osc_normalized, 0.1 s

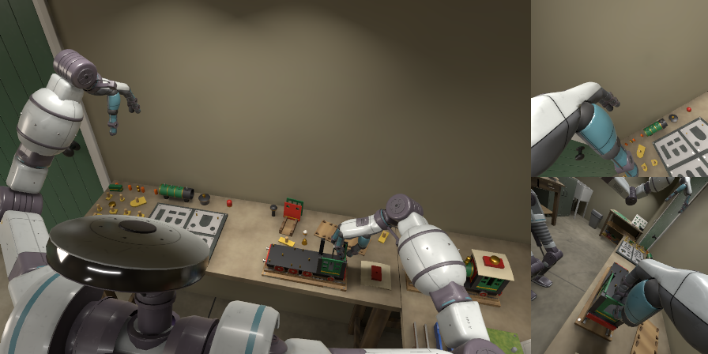R 606 -393 139, 0 11 -99, 2 99 11, 6, tips 21 45 153, 34 71 155, 9 71 154. L 728 394 475, 0 0 -100, -100 0 0, 119, tips 22 14 152, 33 -129 154, 9 -130 154. Base. Camera -212 -284 1115, 75 15 -64, 21 -98 1

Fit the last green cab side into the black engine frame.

[0.000, 0.000, 0.000, 0.000, 0.000, 0.000, 0.79, 0.000, 0.000, 0.000, 0.000, 0.000, 0.000, 0.000, 0.000, 0.000, 0.000, 0.000, 0.000, 0.000, 0.000, 0.000, -1.00, 0.000, 0.000, 0.000, 0.000, 0.000, 0.000, 0.000, 0.000, 0.000, 0.000, 0.000, 0.000]
